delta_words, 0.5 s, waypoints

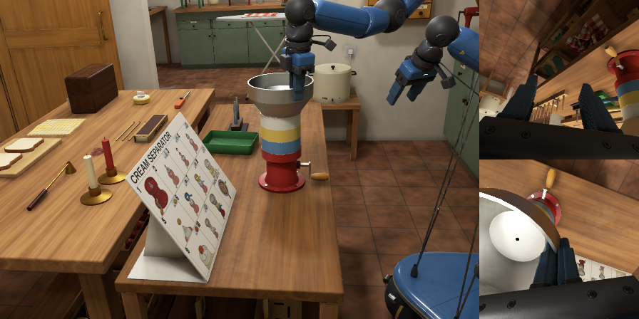R 136 353 1155, -3 100 7, 37 8 -93, 6. L 435 385 1185, -19 87 46, -93 -1 -37, 60. Base. Camera 664, -2 42 91, 100 6 0

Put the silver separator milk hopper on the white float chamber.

R right 0 tipaway 0 open 12 L right 0 B500500500
